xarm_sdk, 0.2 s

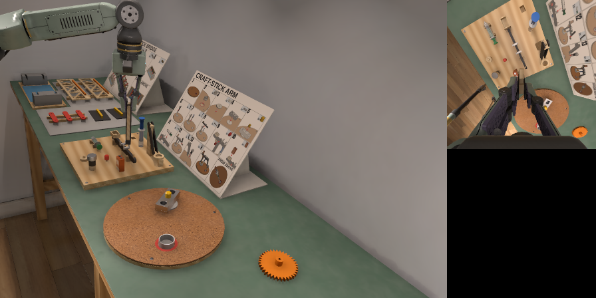R 689 93 206, 1 0 -100, 74 -67 0, 14. Base. Camera 82 -665 560, 74 51 -44, 61 -78 13
arm.set_servo_cartesian([689.0, 92.5, 206.1, 179.8, -0.4, 47.9])
arm.set_gripper_position(101)
base.move(0.0, 0.0, 0.0)

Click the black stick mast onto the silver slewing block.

arm.set_servo_cartesian([672.5, 38.3, 208.0, 179.4, 0.0, 40.4])
arm.set_gripper_position(50)
base.move(-0.1, 0.0, 0.0)
